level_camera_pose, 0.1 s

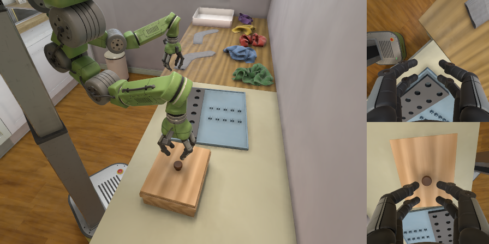R -19 597 508, 0 100 0, -94 0 34, 34, tips 18 -25 147, 18 25 146, -18 25 147, -18 -26 146. L -58 661 1211, -1 100 0, 82 1 57, 43, tips 18 29 147, 18 -29 146, -18 -29 147, -18 29 146. Base. Camera 784, 0 67 74, 100 0 0
R495649377500600500406500534034t500500500i500500500m500500500r500500500 L486665553499600500582501557043t500500500i500500500m500500500r500500500 B500500500

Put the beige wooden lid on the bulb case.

done
